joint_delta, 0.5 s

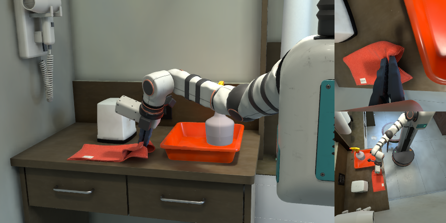R joints 41 54 48 -149 73 63, 501 -565 837, 32 -35 -88, -93 4 -35, 4. Torso joints 687. Camera 130 547 1204, 25 -94 -23, -97 -25 -3

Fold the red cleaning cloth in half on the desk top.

R515487461462530468496
